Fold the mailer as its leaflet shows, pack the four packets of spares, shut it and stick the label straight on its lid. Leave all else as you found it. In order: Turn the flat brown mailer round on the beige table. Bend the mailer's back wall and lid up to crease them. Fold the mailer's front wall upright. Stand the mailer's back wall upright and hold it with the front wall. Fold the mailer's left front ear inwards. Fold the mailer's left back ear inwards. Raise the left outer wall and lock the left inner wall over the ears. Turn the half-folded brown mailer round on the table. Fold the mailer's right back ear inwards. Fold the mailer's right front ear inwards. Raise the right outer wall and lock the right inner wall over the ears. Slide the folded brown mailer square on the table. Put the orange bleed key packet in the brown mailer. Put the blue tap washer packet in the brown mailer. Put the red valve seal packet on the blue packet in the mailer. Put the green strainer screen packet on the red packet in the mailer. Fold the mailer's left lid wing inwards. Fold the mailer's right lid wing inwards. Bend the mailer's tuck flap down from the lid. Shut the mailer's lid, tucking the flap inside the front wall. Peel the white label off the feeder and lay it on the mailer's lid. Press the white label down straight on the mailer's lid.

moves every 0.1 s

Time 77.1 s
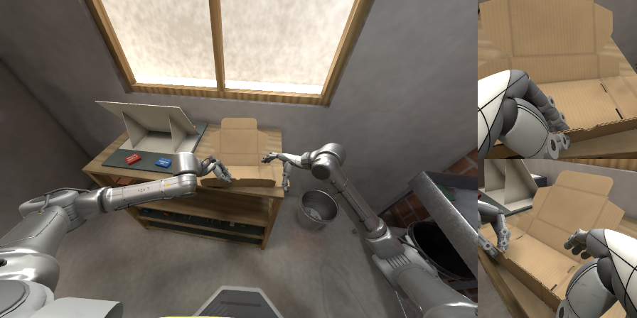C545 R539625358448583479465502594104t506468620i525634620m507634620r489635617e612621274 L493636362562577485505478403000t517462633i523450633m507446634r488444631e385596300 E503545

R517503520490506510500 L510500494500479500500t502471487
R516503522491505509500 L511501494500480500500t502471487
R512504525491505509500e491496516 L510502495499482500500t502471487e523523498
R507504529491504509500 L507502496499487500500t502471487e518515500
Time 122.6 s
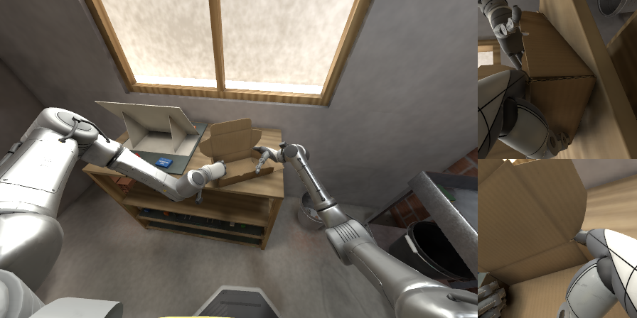C545 R517636389413543475481519596104t506463616i524633620m507633621r488634616e586622292 L474642381471560575407500463008t517458632i524435634m507434634r489435632e399553328 E503545

Lt500491497i500503499
Lt500495499i500501500r500503499
L501499501t499496499i500500501m500501500r500503499
L501499503500501500500t500493498i499502500
L500500505500502500500t500492497r500503499
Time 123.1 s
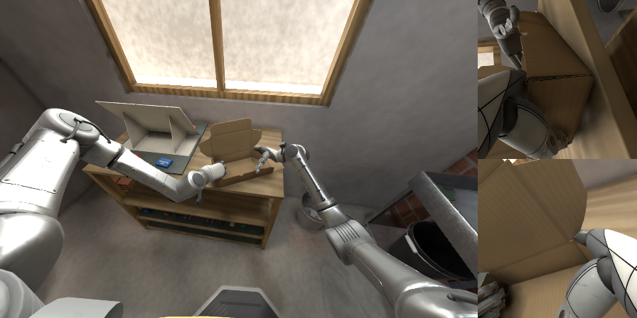C545 R517636389413543475481518596104t506463616i524633620m507633621r488634616e586622292 L474641381470559575407500463007t517458633i524436634m507435634r489436632e399553329 E503545

L499500506500502500500t500490497i500503499m500503499
Rt499504503r500501500 L499499506500502500500t500490497
L499499506500502500500t500491497r500503499
L499500506500502499500t500491497
